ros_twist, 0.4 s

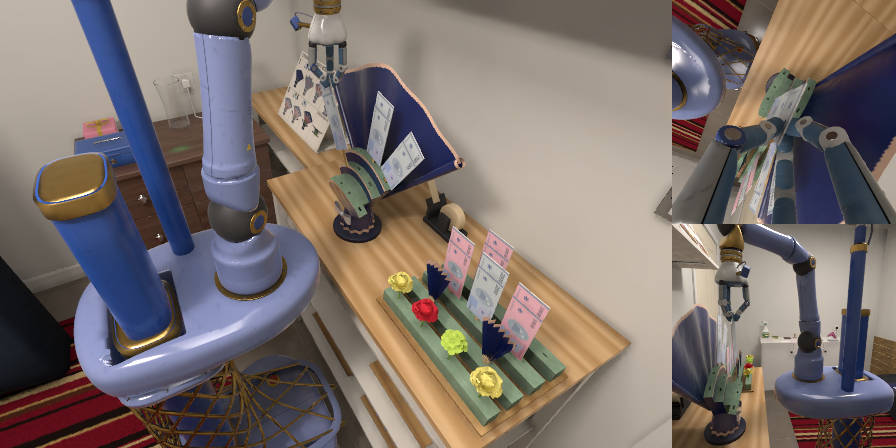R 396 224 432, 1 3 -100, 100 -1 1, 0, tips 0 -8 146, 6 4 146, -5 4 146. Base. Camera -4 -586 754, 34 68 -65, 89 -46 -2

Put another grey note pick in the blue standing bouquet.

twist: {linear: {x: 0.000, y: 0.000, z: 0.000}, angular: {x: 0.00, y: 0.00, z: 0.00}}
gripper: {position: 0.002}
thumb: {thumb_x: 0.000, thumb_y: 0.000, thumb_z: 0.000}
index: {index_x: 0.000, index_y: 0.000, index_z: 0.000}
middle: {middle_x: 0.000, middle_y: 0.000, middle_z: 0.000}
cmd_vel: {linear: {x: 0.007, y: 0.138}, angular: {z: -0.004}}
